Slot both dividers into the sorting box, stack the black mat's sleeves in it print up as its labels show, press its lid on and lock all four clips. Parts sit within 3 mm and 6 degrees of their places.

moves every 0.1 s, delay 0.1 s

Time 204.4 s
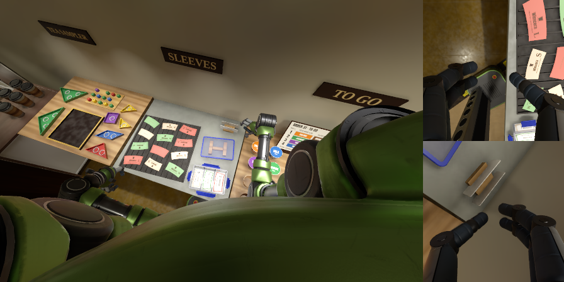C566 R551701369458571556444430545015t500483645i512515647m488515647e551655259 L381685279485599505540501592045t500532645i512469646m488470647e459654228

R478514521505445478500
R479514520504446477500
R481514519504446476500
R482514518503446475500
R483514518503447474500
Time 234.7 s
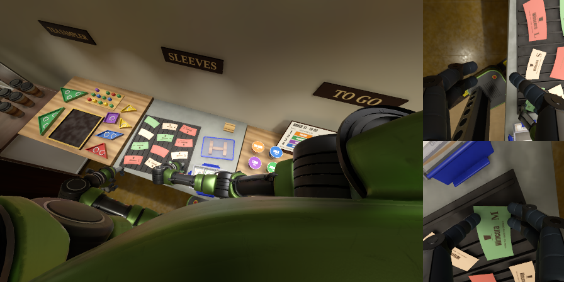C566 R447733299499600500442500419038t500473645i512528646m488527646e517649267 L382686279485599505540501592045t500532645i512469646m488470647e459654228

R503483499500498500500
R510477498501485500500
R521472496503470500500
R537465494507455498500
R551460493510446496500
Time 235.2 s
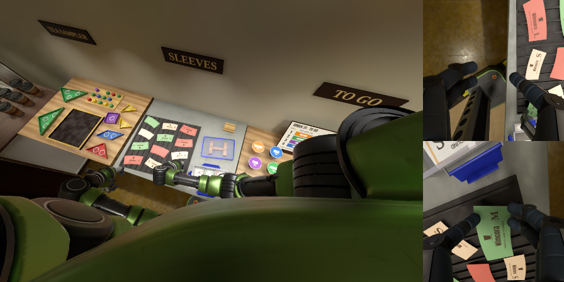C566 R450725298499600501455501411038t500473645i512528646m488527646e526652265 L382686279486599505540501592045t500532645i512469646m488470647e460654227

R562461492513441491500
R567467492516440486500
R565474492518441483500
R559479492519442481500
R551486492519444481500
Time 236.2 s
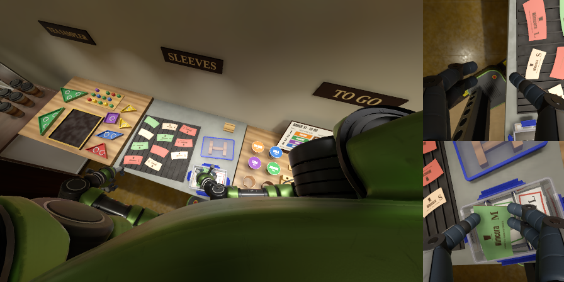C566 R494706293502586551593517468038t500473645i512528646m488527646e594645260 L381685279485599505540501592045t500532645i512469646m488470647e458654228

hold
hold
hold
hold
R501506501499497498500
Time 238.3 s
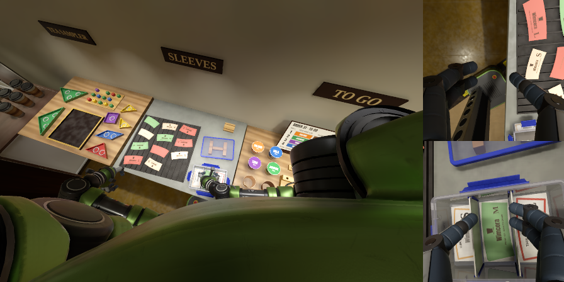C566 R496722294501586550598510481044t500469645i512530647m488530646e593645257 L381685279485599505540501592045t500532645i512469646m488470647e459654228

R500478499
R498474501499502501500
R487477510496513504500t500501500
R473485522492527509500
R457491535489541514500
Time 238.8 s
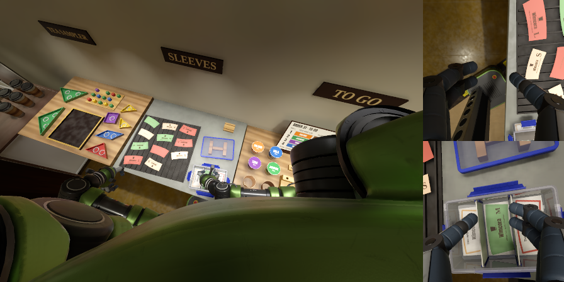C566 R495714295502587549597511477044t500469645i512530647m488530646e594645256 L381685279485599505540501592045t500532645i512469646m488470647e458654228

R446495545486549517500
R440499551485552518500
R440505552484551518500
R443512551483548515500
R448517547483545513500
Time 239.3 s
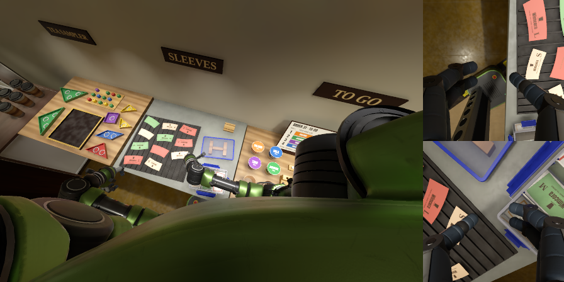C566 R470714316505598521546517413043t500470645i512530647m488530646e552655260 L382686279485599505540501592045t500532645i512469646m488470647e459654228

R458517539485539509500
R470514529488531506500
R484508516493519503500
R494503506497509502500
hold
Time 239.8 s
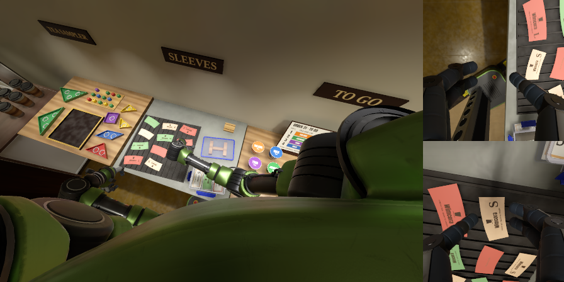C566 R455720329500600500498500400043t500470645i512530647m488530646e530652271 L382686279486599505540501592045t500532645i512469646m488470647e460654227

hold
hold
R501511499
R500522499
R500530499
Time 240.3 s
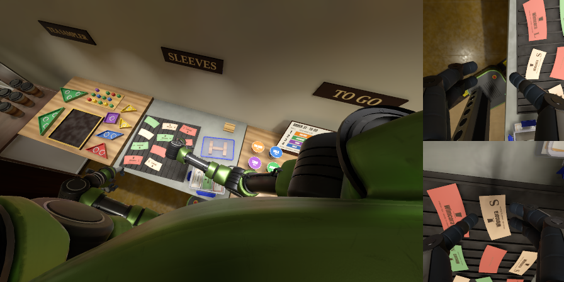C566 R454721329499600500497500400043t500470645i512530647m488530646e529652272 L382685279485599505540501592045t500532645i512469646m488470647e459654228

R500529499
R501522499
R502514499
R502506499
R501502499
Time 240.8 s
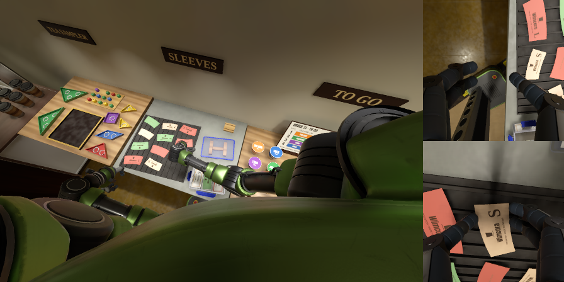C566 R454733329499600500497500400043t500470645i512530647m488530646e527651273 L382686279485599505540501592045t500532645i512469646m488470647e459654227

hold
Rt500503500i500496500m500496500
Rt500511500i500489500m500489500
Rt500502500i500498500m500498500
Rt500504499i500497499m500496499
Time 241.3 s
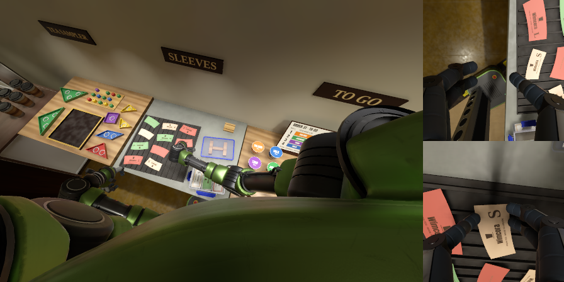C566 R454733329499600500497500400034t500474645i512525647m488526646e527651273 L382686279485599505540501592045t500532645i512469646m488470647e459654228

Rt500503499m500498499
Rt500504500i500496500m500496500
hold
hold
Rt500504499
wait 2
R501499499
R501495499
R501489499
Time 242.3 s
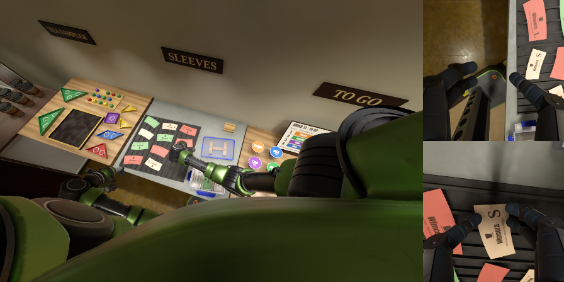C566 R454733329499600500497500400034t500475645i512525647m488526647e527651273 L382686279485599505540501592045t500532645i512469646m488470647e459654228

R502482498501498500500
R507473489505488497500
R514466477510476494500
R524460463515465491500
R532458453518458488500
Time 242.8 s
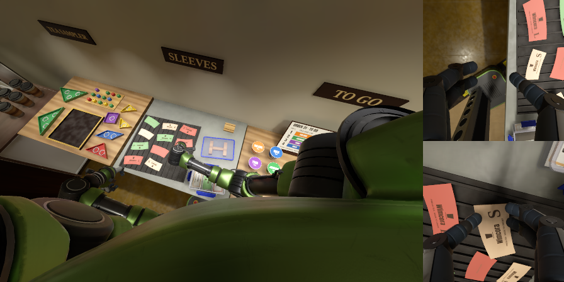C566 R457722324503600508515507401034t500475645i512525647m488525647e533653268 L382686279486599505540501592045t500532645i512469646m488470647e459654227

R538460447520453486500
R539464446521450484500
R536473449521449483500
R531482455520452483500
R526495465517459484500
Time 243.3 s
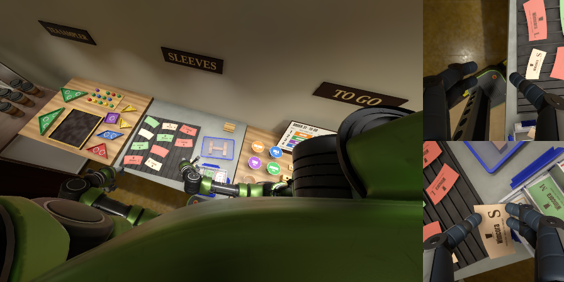C566 R473706302505589546583521449033t500475645i512525647m488525647e570653258 L381685279485599505540501592045t500532645i512469646m488470647e459654228

R522503475513469487500
R515506485507482491500
hold
hold
hold
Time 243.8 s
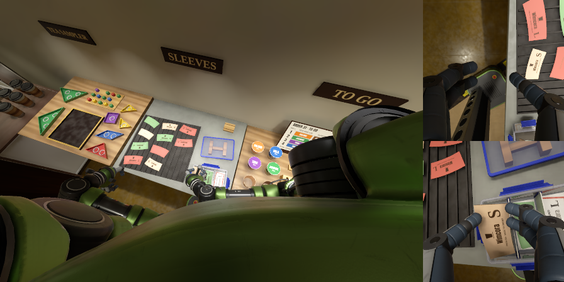C566 R479707295502582557596514477033t500475645i512525647m488525647e580651260 L381685279485599505540501592045t500532645i512469646m488470647e459654228

hold
hold
R500506498501500500500
R500513498
R500523498
R500528498501500500500
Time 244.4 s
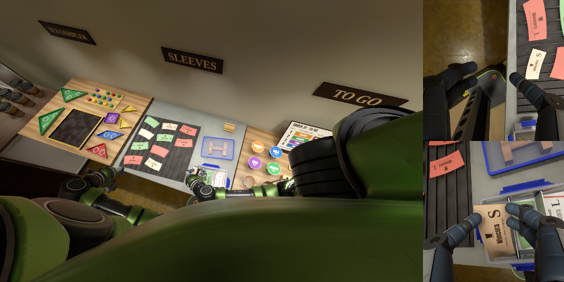C566 R479709295502582557596514477033t500475645i512525647m488525647e580651261 L381685279485599505540501592045t500532645i512469646m488470647e459654228

R500529499
R500526499
R501519499
R501513499i500497499
R501507499t500502499i500498499m500498499
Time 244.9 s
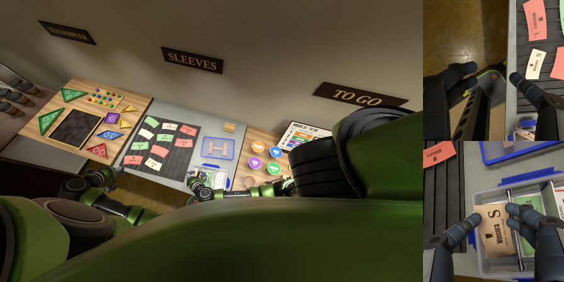C566 R479721294502581558596514477033t500475645i512525647m488525647e577652261 L381685279485599505540501592045t500532645i512469646m488470647e459654228

Rt500499500i500501499m500501500
Rt500497500i500503500m500502500
Rt500496500m500503500
Rt500497500m500502500
hold
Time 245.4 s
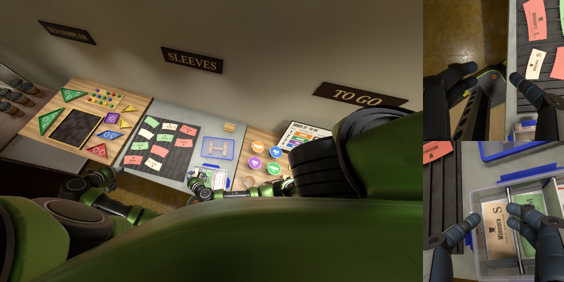C566 R479722294502581558596514477038t500472645i512527647m488527647e577652261 L381685279485599505540501592045t500532645i512469646m488470647e459654228

hold
R501494500 L506502509499499499500t500503500i500497500m500497500
R501487500 L513505520498499497500
R500478500 L523509535497498495500
R502474500499502501500 L530511544497498494500
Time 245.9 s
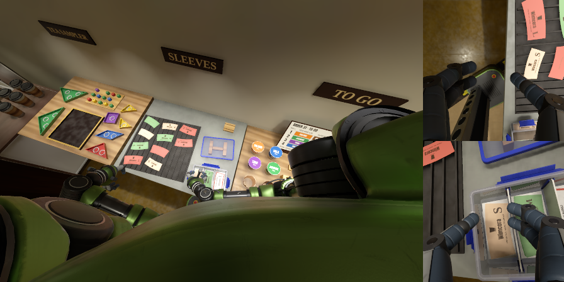C566 R479720294502581558596514477040t500471645i512527647m488528647e577652261 L383686282487599504539502592049t500534645i512468646m488468646e458654227

R509479503493512505500 L537514551497497493500
R518488506487524510500 L541516554497497493500
R525494508482537516500 L543519555498497494500
R528496508479545520500 L544520555498497495500
R528494508479550523500 L545522554499496496500
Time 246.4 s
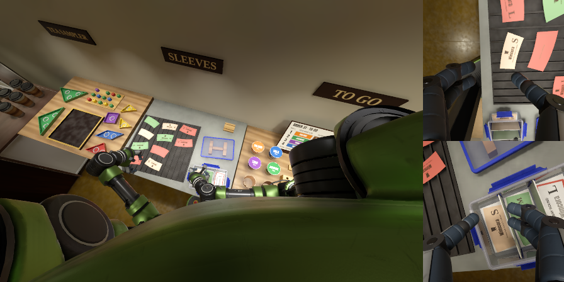C566 R484713296505589546586519452040t500471645i512527647m488528647e581651259 L399693304496600498536503593050t500534645i512467646m488467646e451655226

R527493507480551524500 L545523553500496496500
R525492507482552524500 L544525552500495497500
R524491507484553524500 L543527552501495498500
R523490508486554523500 L542528552501494499500
R523490510488554523500 L542530551502493499500
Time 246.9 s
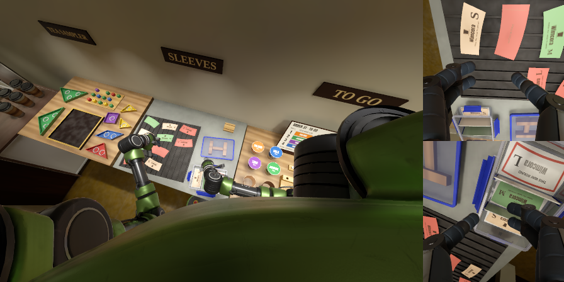C566 R496710299493599514517515403040t500471645i512527647m488528647e585649250 L418704328501600495530504595050t500534645i512467646m488467646e444655234

R524490512490555522500 L540531548503493500500
R525491513492555521500 L537530544503493501500
R526491514494556520500 L531525535503494502500
R527491515495557519500 L524519526503496501500
R529492516496557519500 L514512514
